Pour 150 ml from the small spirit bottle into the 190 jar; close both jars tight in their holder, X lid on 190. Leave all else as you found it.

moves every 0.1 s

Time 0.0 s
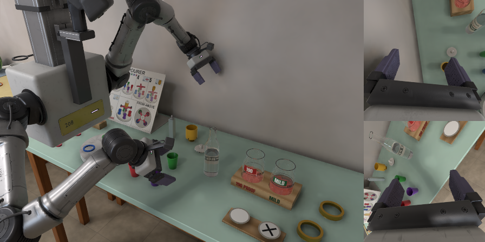C529 R492632423564566540519536409094e399642372 L532611553557574466428526435094e468530514

hold
R500498500 L500498500
R500494500e500494500 L500494500e500494500
R500489500e500489500 L500489500e501488500
R500484500e499483500 L500484500e501482500
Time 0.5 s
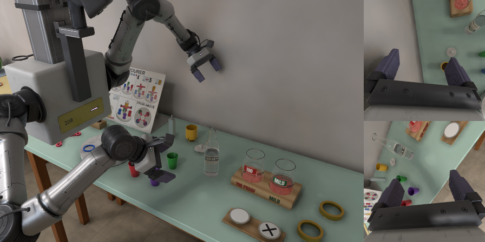C529 R492628423564566540519536409094e399639372 L532607553557574466428526435094e468527514

R500479500e500479500 L500480500e500480500
R500474500e502476499 L500474500e497477499
R500473500e502476500 L500473500e496477499
R500476500e501477500 L500476500e498478499
R500478500e500478500 L500478500e500479500
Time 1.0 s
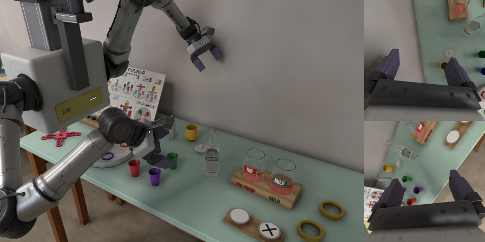C529 R492615423564566540519536409094e400628372 L532594554557574466428526435094e467516513

R500479500e500479500 L500479500e500479500
R500480500e500480500 L500480500e500479500
R500481500e499481500 L500481500e501480500
R500480500e500480500 L500480500e501479500
R500478500e500478500 L500478500e500478500
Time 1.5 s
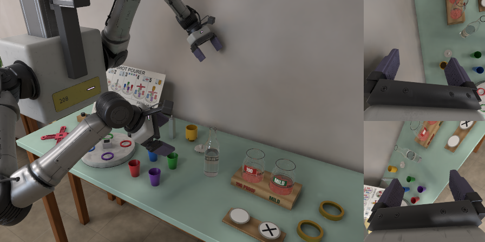C529 R492605423564566540519536409094e400617372 L532584554557574466428526435094e467505513

R500478500e500478500 L500478500e500478500
R500479500e500478500 L500478500e500478500
R500479500e500479500 L500479500e500478500
R500480500e500479500 L500480500e501479500
R500479500e500479500 L500480500e501479500
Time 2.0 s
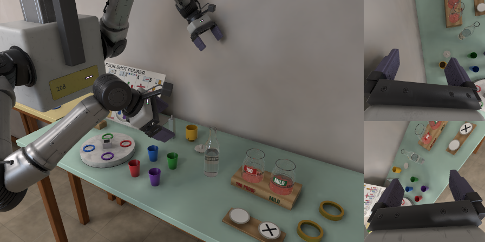C529 R492593423564566540519536409094e400605372 L532572554557574466428526435094e467493513

R500478500e500478500 L500478500e500478500
R500478500e500478500 L500478500e500478500
R500479500e500479500 L500479500e500478500
R500482500e499480500 L500482500e502479500
R500487500e498484500 L500487500e504482501
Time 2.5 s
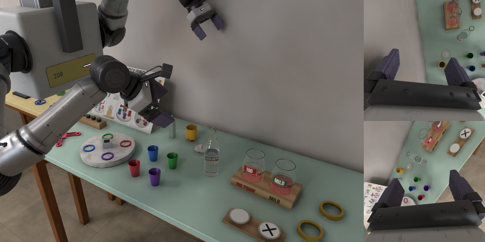C529 R492583423564566540519536409094e400594372 L532562554557574466428526435094e468482513

R500493500 L500493500e503490501
L500498500
hold
hold
hold
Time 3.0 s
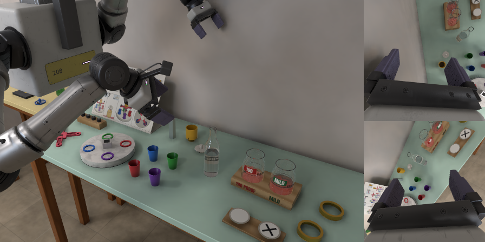C529 R492582423564566540519536409094e399592372 L532561553557574466428526435094e468480514

hold
B502500500
B509500500
B520500500
B531500500
B540501500
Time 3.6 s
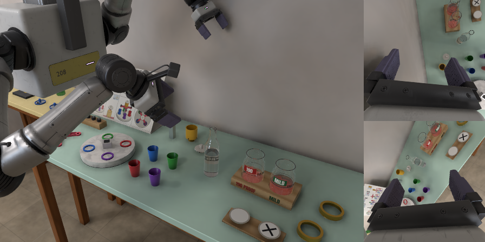C529 R498582419564566540519536409094e405592368 L538561550557574466428526435094e474480510

B549501500
B556500500
B562500500
B566501500
B569501500
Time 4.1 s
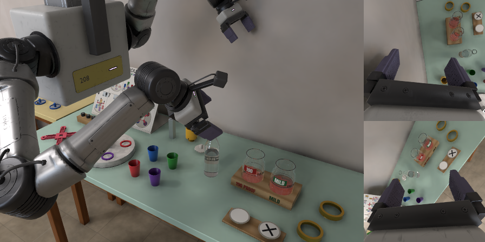C529 R523582404564566540519536409094e430592353 L564561534557574466428526435094e500480494

B571501500
B571501500
B568501500
B564500500
B559500500
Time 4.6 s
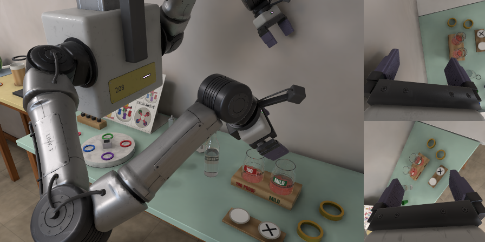C529 R554582384564566540519536409094e461592334 L594561515557574466428526435094e530480475

B553501500
B545501500
B536500500
B526500500
B515501500
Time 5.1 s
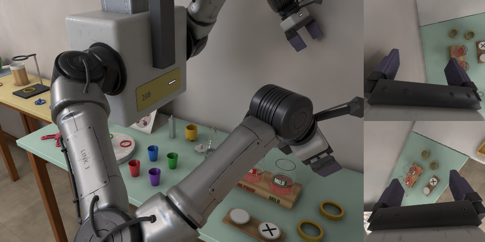C529 R573582372564566540519536409094e480592322 L613561503557574466428526435094e549480463

hold
hold
hold
hold
hold
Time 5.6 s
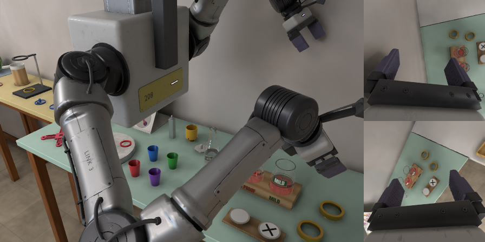C529 R574582372564566540519536409094e481592321 L614561503557574466428526435094e550480463

hold
R493512514500494500500
R487524528499487500500
R482533538500483499500
R480534540500482498500
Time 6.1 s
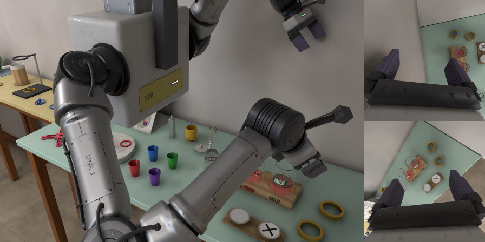C529 R568592384556566550536535414094e480597323 L614561503557574466428526435094e550480463

R479536541501482497500
R479537541501481497500
R479536540502482496500
R479535540503482495500
R478537540503482494500
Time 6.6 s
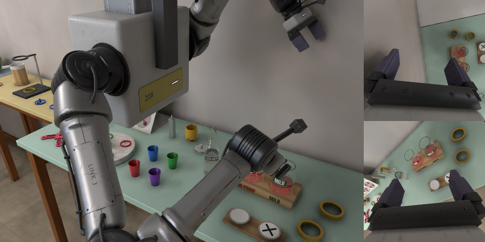C529 R557611405541560568565534432094e475610330 L614561503557574466428526435094e550480463

R478537540504483494500
R479535540505483493500
R479535539505484492500
R479535540506484491500
R479535540506485491500
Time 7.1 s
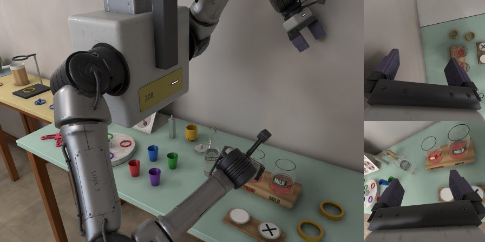C529 R546630426526548584586528457094e469624340 L614561503557574466428526435094e550480463

R480535540507485491500
R480534541508486490500
R480533541508487489500
R481532542508487488500
R483531544509488488500
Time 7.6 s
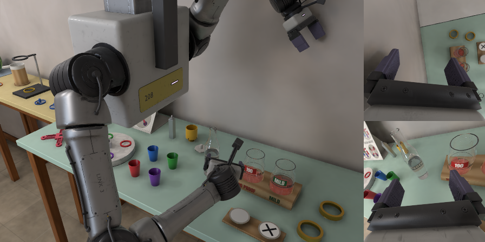C529 R536647448512532594598514483094e465635354 L614561503557574466428526435094e550480463

R485528544510489488500
R487522542510491489500
R492515536508493490500
R496508522505496494500
R499503507
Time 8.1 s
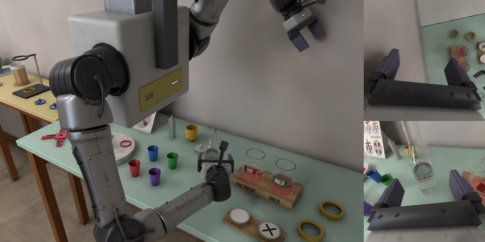C529 R531656466503517599600500497094e464643371 L614561503557574466428526435094e550480463

hold
hold
R500504512499500500484
R499509525
R498511534
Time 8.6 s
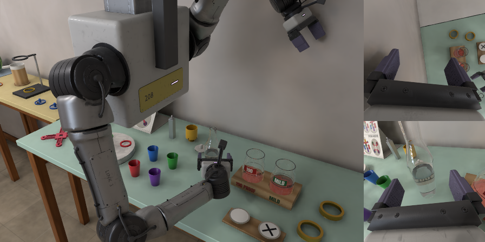C529 R531658472503518598600500497094e465644375 L614561503557574466428526435094e551480463

R498511534
R499509530
R499507526
R500504516
hold
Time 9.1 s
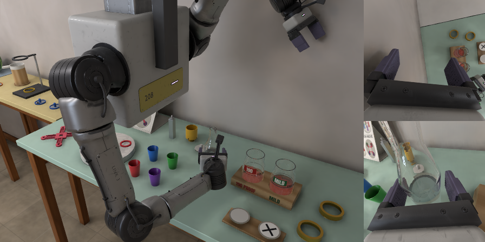C529 R530662485503518598600500496078e467646385 L614561503557574466428526435094e550480463

R500500500500499500500
R500500500500499500460
R500500500500500500460
R500500500500500500460
hold
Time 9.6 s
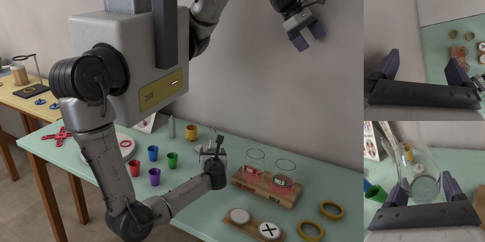C529 R530662484503518598600500497065e468646385 L614561503557574466428526435094e550480463

R500500500500500500460
R500500500500500500460
R500500499500500500490
R500500500500500500490
R500500500500500500490
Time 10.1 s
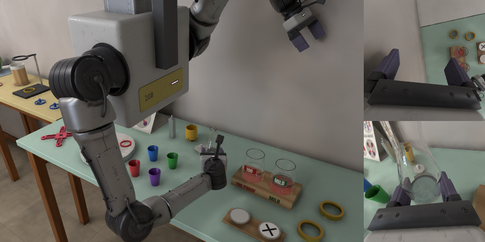C529 R530662485503518598600500497057e468646385 L614561503557574466428526435094e550480463

hold
hold
hold
hold
hold
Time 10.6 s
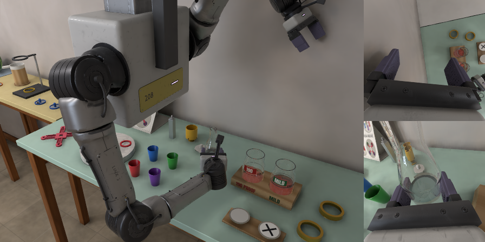C529 R530662484503518598600500497057e468646385 L614561503557574466428526435094e550480463

R500491499500500504500
R500482499501501511500
R502478496502501522500
R504480492503500532500
R507484487503500538500
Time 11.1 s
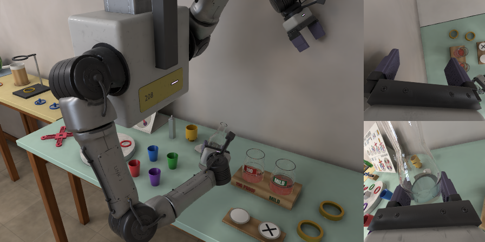C529 R531654482497515599593536497057e471645383 L614561503557574466428526435094e550480463

R509488484502500539500
R509490483501500540500
R509491483500499538500
R508492485500499535500
R507492487500499530500
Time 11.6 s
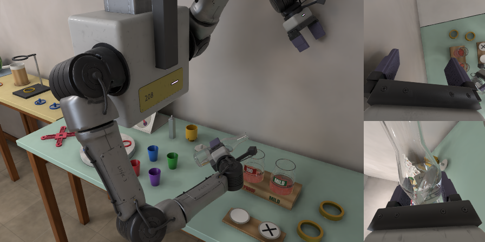C529 R536649474488509599550587498057e477641377 L614561503557574466428526435094e550480463

R504495493500499518500
hold
hold
hold
hold
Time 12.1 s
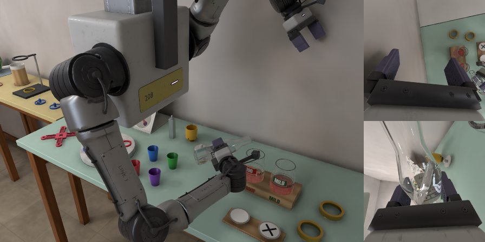C529 R536648472486508599541591499057e478641376 L614561503557574466428526435094e550480463

hold
R500499500500500506500
R500500500501500512500
R500500500501500515500
R500499500500501514500
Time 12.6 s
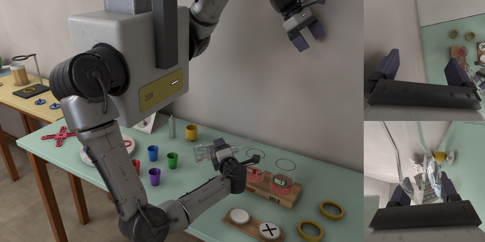C529 R536648472485504599526597499057e479641376 L614561503557574466428526435094e550480463

R501496500500500514500
R502494500500500514500
R502492500501500512500
R502492500501500510500
R501493500500500508500
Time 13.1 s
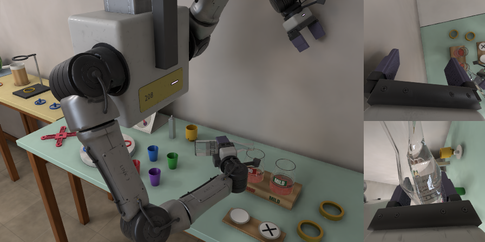C529 R537645472485501599504600500057e480640376 L614561503557574466428526435094e550480463

R501495500500500506500
R501497500
R501498500500500502500
hold
R500498500500500501500
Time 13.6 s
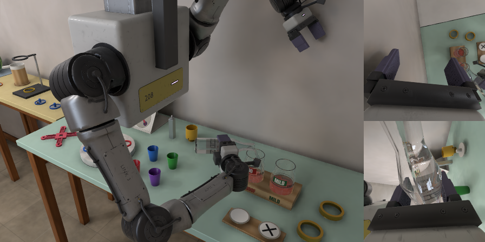C529 R537644473485500599500600500057e481639375 L614561503557574466428526435094e550480463

R500498500500500502500
R500498500
R500498500
R500498500501500501500
R500498499501500502500
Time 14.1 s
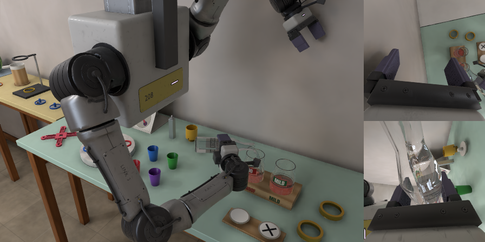C529 R537644472485499599497600500057e481639375 L614561503557574466428526435094e550480463

R500498500500500502500
R500498500500500502500
R500498500e498501502
R500497500500500502500e498501502
hold
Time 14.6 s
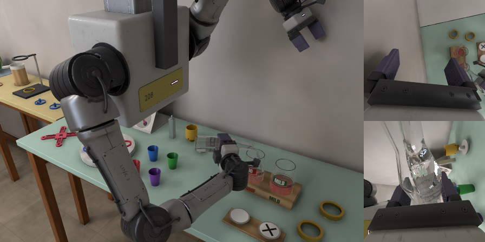C529 R537643472485499599494600500057e480640376 L614561503557574466428526435094e551480463

R500498500500500501500
R500498500500500502500
R500498500
R500498500500500502500
R500498500
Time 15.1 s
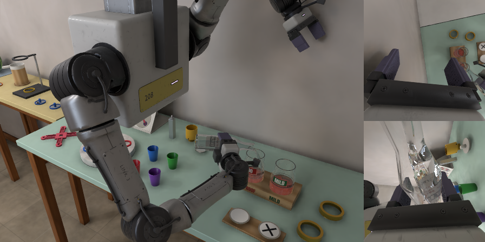C529 R537642472485499599491600500057e480639375 L614561503557574466428526435094e551480463

R500497500500500502500
hold
hold
hold
hold
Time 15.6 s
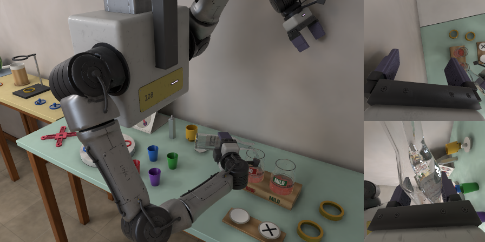C529 R537641472485499599490599500057e480639375 L614561503557574466428526435094e551480463

hold
hold
hold
hold
hold
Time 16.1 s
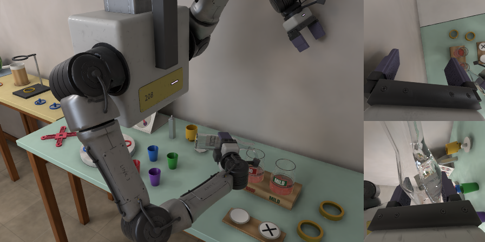C529 R537641472485499599490599500057e480639375 L614561503557574466428526435094e551480463

hold
hold
hold
hold
hold
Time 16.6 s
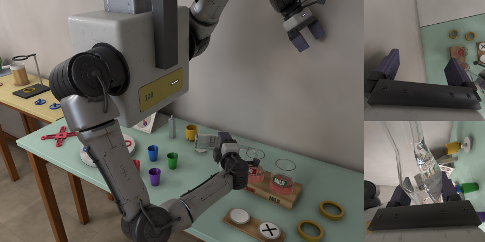C529 R537641472485499599490599500057e480639375 L614561503557574466428526435094e551480463

hold
hold
R500503500500500497500
R500507500500500493500
R499511500500500488500
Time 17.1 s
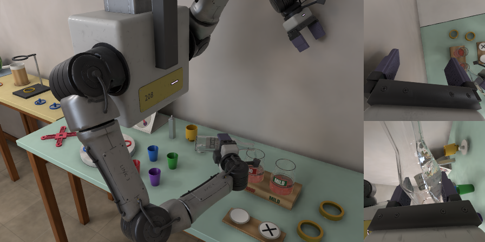C529 R537643472485500599497600500057e480640375 L614561503557574466428526435094e551480463

R498514500500500483500
R498513500500500481500
R499509500499500482500
R499505500499500482500
R499501500500500484500
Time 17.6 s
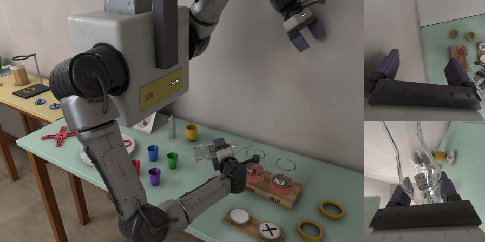C529 R536649472486506599530595499057e478641377 L614561503557574466428526435094e551480463

R500499500500500491500
R501499500500500497500
hold
hold
hold
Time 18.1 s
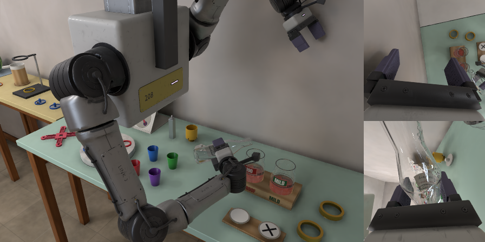C529 R536648472486506599535594499057e478641377 L614561503557574466428526435094e551480463

hold
hold
hold
hold
hold
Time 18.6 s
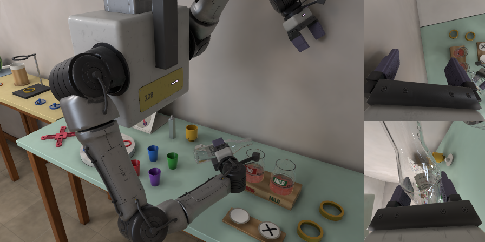C529 R536648472486506599535594499057e478641377 L614561503557574466428526435094e551480463

hold
hold
hold
hold
hold
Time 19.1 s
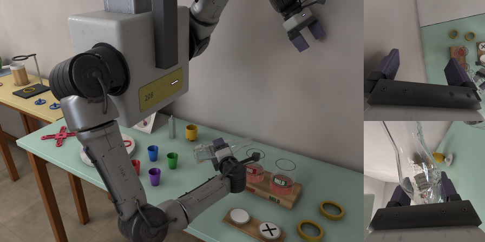C529 R536648472486506599535594499057e478641377 L614561503557574466428526435094e551480463

R496504506500501484500
R493508513500502468500
R490509519500502459500
R491509520500501456500
R491511518499500454500
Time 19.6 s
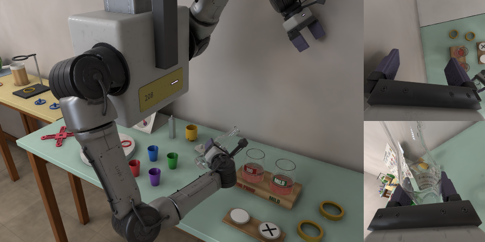C529 R533653480495513599583555497057e473643381 L614561503557574466428526435094e551480463

R491513516498500455500
R494514512497500459500
R497516507497499465500
R499516502498499479500
R500513500
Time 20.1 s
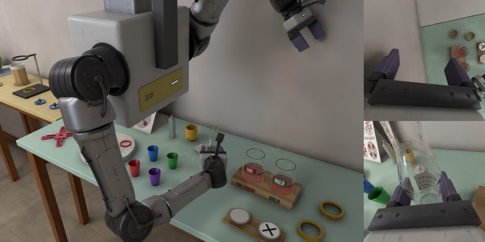C529 R530661484503517598600500497057e468646385 L614561503557574466428526435094e551480463

R500508500
hold
hold
R500500500500500500500
hold
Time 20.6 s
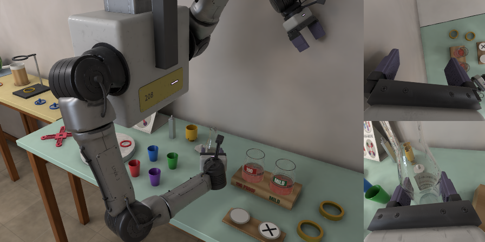C529 R530662484503518598600500497057e467646386 L614561503557574466428526435094e551480463

R500500500500500500531
hold
hold
hold
hold
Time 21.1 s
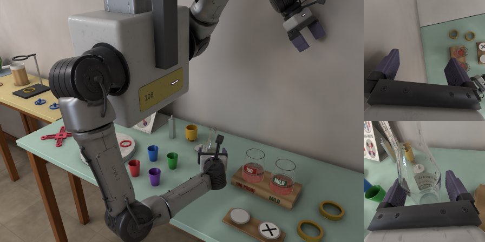C529 R530662484503518598600500497085e467646386 L614561503557574466428526435094e551480463

hold
R500500497
R500496483
R500492466499500500492
R501491453494502503500
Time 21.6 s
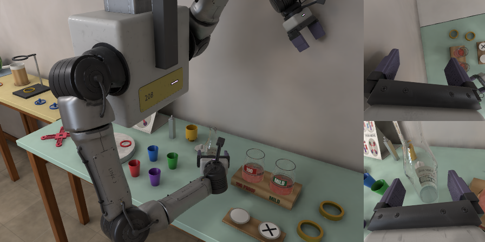C529 R530660475503519598600501496088e466645380 L614561503557574466428526435094e551480463

R504492448489505507500
R513496448484508509500
R521500448480510511500e510482462
R528503450479512511500e514483470
R531506452479514511500
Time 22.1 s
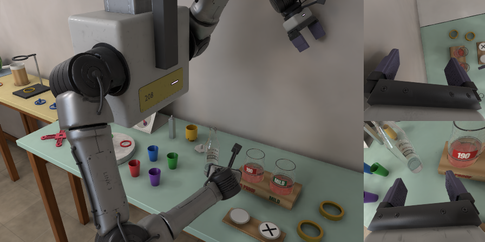C529 R540659448513550585596514477080e469637359 L614561503557574466428526435094e551480463

R533507452479515510500
R535507453480516508500
R536507454481518507500
R536508454481519506500
R535507454482519504500
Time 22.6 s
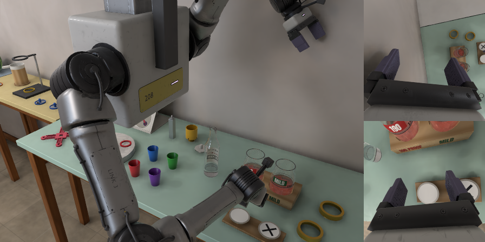C529 R558663423527579556582512444080e478629351 L614561503557574466428526435094e550480463

R534506453483519503500
R530504457485518502500
R524502465487516500500
R514502480492509500500
R504501493497503500500
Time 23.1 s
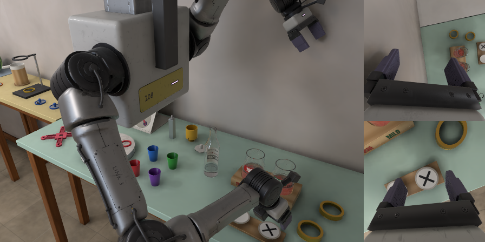C529 R570665406536588530565500424080e484625350 L614561503557574466428526435094e550480463

hold
hold
hold
hold
hold
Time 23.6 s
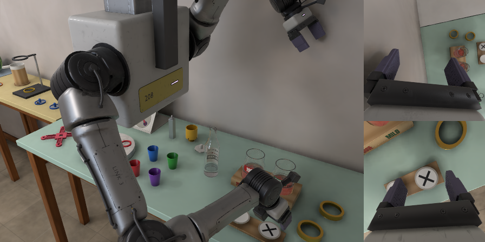C529 R570665406536588530565500424080e484625350 L614561503557574466428526435094e550480463

R499501501
hold
hold
hold
R502514501500500500496
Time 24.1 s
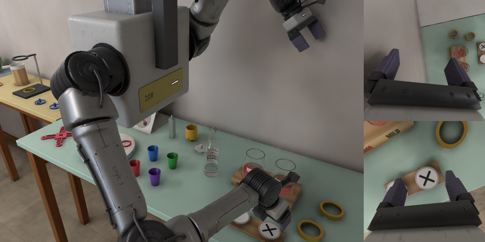C529 R570665406536588530565500424080e483626350 L614561503557574466428526435094e550480463

R504527502
R503533504
R503528502
R501517501
R500506500
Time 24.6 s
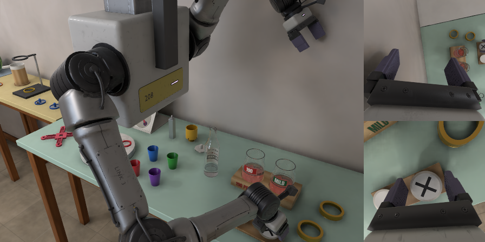C529 R571678408536588530565500424076e483629354 L614561503557574466428526435094e550480463

hold
R500500500500500500486
R500500500
hold
hold
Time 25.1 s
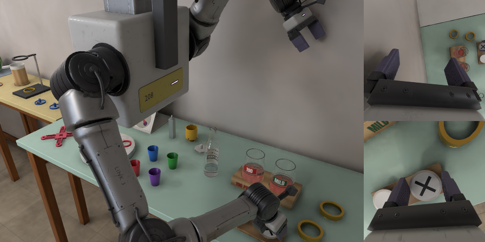C529 R571678408536588530565500424065e483629355 L614561503557574466428526435094e550480463

hold
hold
hold
hold
R505488501
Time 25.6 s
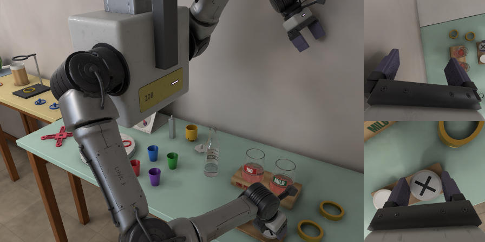C529 R571678408536588530565500424065e483629355 L614561503557574466428526435094e550480463

R512476502500499500500
R523466507500497500500
R529462512500495500500
R530460519500494500500
R527461525500494501500
